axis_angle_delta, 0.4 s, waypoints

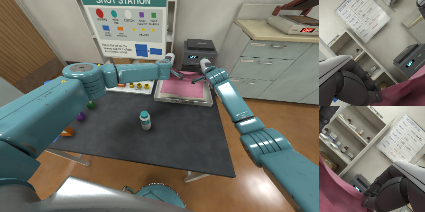R 793 -92 83, 58 10 -81, 80 12 59, 0, tips 15 37 125, 21 50 126, 4 49 125. L 782 82 100, 59 1 -81, -81 -2 -59, 0, tips 14 -36 125, 21 -45 124, 4 -46 125. Base. Camera 185 17 455, 61 14 -78, 22 -98 0

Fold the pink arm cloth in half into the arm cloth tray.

right position: -2.0 -0.1 0.0; rotation: 0.49 -0.72 0.49 0.1; thumb: 0.1 1.4 -0.5; index: -0.1 -0.9 -0.4; middle: 0.0 -0.4 -0.2
left position: -2.3 -0.2 -0.2; thumb: 0.1 -1.5 -0.4; index: -0.1 0.5 -0.2; middle: 0.0 0.3 -0.2
base: 0.0 0.0 0.0
